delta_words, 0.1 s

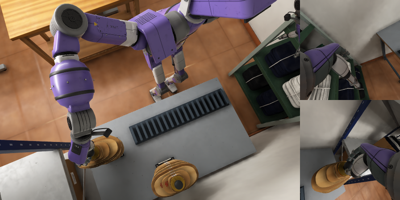R -236 759 -27, 0 100 1, -41 0 -91, 23, tips 16 28 124, 24 66 125, 6 66 124, -10 41 57. L 699 864 486, 0 100 0, -55 0 83, 96, tips 15 12 123, 21 -106 124, 4 -106 125, -13 -107 122. Base. Camera 1187, 0 97 23, 100 0 0

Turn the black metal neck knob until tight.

R left 1 cw 27 close 15t502517494i498489497m499491497r500500499 L right 0 B500500500
